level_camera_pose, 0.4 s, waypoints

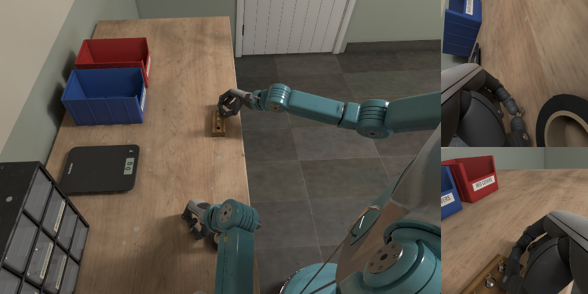R -11 786 777, -72 67 -20, -27 0 96, 0, tips 18 40 105, 20 52 107, 6 44 64. L -89 808 360, -41 88 -23, 49 0 -87, 0, tips 18 -35 106, 19 -55 108, 6 -44 69. Camera 809, -1 78 62, 100 1 0
R497697444428567480473500596000t500500500i500500500m500500500 L478702340459588477549500413000t500500500i500500500m500500500

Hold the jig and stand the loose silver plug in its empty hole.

Rt500506497i501494496m500500501 L467695353478597496560510421000t500497499i500502499
